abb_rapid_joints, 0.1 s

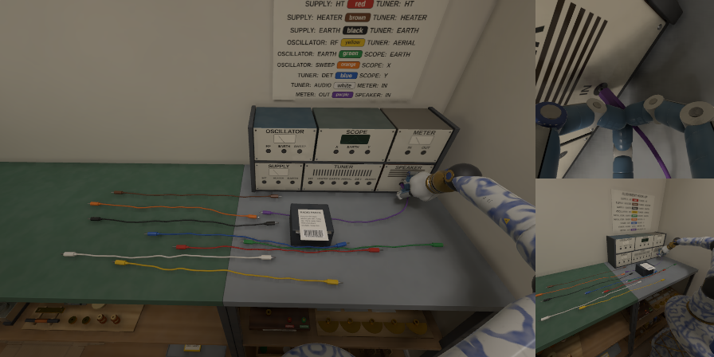R joints 72 64 70 76 126 -38 -8, 672 -323 49, 65 2 -76, -76 -2 -65, 0, tips 0 -7 131, 8 3 134, -8 3 134. Torso joints 383. Base. Head 1 39. Camera 25 153 619, 78 2 -63, 2 -100 0
MoveAbsJ [71.5,63.6,70.1,76.2,126.3,-38.4,-7.7], vmax, fine, tool0;
g_MoveTo 0.0;
Set_thumb [0.0,-6.7,130.9];
Set_index [7.8,3.2,133.9];
Set_middle [-8.3,2.6,134.1];
Set_torso [383.5];
Set_base [0.0,0.0,0.0];
Set_head [1.1,39.0];

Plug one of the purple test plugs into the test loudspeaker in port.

MoveAbsJ [69.4,64.6,69.8,73.5,126.2,-38.9,-8.0], vmax, fine, tool0;
g_MoveTo 10.5;
Set_thumb [0.0,5.0,121.4];
Set_index [-15.6,-9.0,111.3];
Set_middle [15.7,-8.8,111.4];
Set_base [-0.1,0.0,0.0];
Set_head [1.1,39.1];
